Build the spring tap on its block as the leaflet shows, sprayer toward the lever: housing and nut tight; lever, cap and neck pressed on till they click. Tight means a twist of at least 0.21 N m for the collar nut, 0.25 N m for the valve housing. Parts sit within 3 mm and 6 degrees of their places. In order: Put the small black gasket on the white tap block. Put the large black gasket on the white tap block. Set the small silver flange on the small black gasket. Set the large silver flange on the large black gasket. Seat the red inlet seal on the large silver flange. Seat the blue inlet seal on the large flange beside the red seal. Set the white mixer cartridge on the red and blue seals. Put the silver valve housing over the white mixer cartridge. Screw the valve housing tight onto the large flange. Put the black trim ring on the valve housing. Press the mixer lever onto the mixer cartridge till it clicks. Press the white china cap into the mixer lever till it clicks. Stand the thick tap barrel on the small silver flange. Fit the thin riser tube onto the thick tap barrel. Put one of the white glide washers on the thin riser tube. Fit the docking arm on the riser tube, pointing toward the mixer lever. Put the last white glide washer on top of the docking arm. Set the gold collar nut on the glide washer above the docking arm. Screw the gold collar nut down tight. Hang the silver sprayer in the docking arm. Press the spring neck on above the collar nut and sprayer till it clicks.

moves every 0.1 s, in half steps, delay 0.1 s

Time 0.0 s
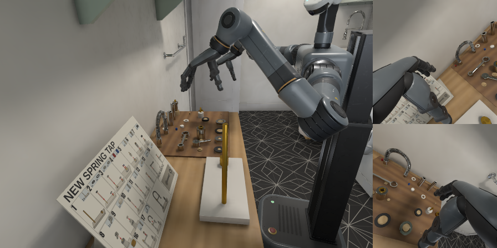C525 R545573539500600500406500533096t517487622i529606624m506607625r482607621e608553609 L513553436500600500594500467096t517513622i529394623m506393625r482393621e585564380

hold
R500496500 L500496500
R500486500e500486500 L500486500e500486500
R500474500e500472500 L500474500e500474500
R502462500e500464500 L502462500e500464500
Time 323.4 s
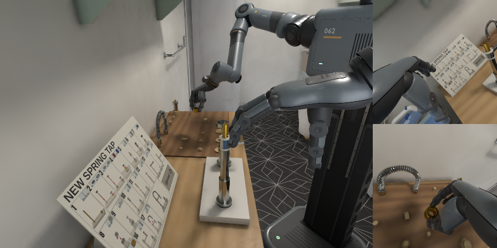C525 R508598503483597484434501575013t516526623i525566625m506545563r487542557e575501554 L533545323476596511589527462096t517513622i529394623m506393625r482393621e645532334

R501444412500470500500
R500446414500470500500
R499444413498468500500t507525492r500501500
R499446413498468500500
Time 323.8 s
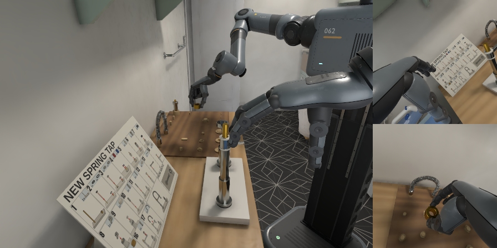C525 R508585482487597480418501558013t516526623i525566625m506545563r487542557e573510555 L533545323476596511589527462096t517513622i529394623m506393625r482393621e645532334

R501446412500470500500
R499444411500470500500
R499444411500470500500
R499444413498470500500
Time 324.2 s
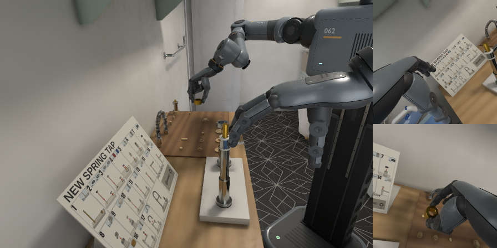C525 R509573462492597478407501537014t518526624i525566625m506545563r486543557e565522549 L533545323476596511589527462096t517513622i529394623m506393625r482393621e645532334

R499444413498468500500
R499444413498468500500
R501446412498470500500
R503450408500470500500e455514437
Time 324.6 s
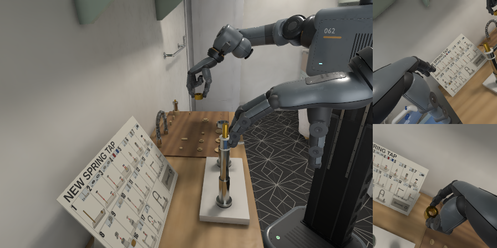C525 R509561442498597476401501513014t518526624i525566625m506545563r486543557e555528537 L533545323476596511589527462096t517513622i529394623m506393625r482393621e645532334

R508462405500468500500e459512435
R516472401498466500500e464516430
R522488402498466500500e470518430
R526500401498464500500e474514430
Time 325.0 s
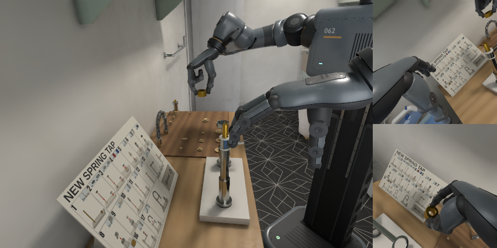C525 R512553420505597477401502487014t518526624i525566625m506545563r486543557e547531521 L533545323476596511589527462096t517513622i529394623m506393625r482393621e645532334

R530510401498466500500e481518430
R532514402498466500500e484514430
R532516404500466500500
R530516411500470500500
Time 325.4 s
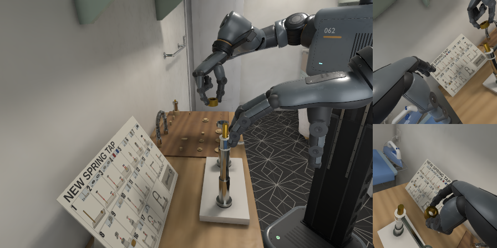C525 R519556398510597480408502461014t518526624i525566625m506545563r486543557e543534505 L533545323476596511589527462096t517513622i529394623m506393625r482393621e645532334

R523520430498478500500
R514522457498484500500
R505514483
R502504498
